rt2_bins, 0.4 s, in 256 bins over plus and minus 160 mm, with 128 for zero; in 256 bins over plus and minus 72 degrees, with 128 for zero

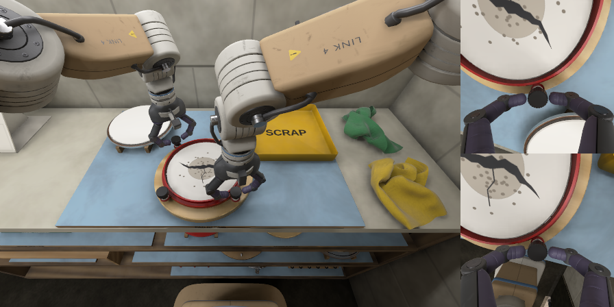R 345 -12 67, 0 0 -100, 25 -97 -1, 31, tips 0 -25 130, 0 23 131. L 522 161 67, 0 0 -100, -53 85 0, 31, tips 0 25 130, 0 -23 131. Base. Head 0 49. Camera 108 1 489, 66 0 -75, 0 -100 0

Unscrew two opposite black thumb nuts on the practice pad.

0 127 128 128 128 128 38 192 128 128 128 128 128 128 127 128 128 128 128 38 193 128 127 128 128 128 128 128 128 128 128 128
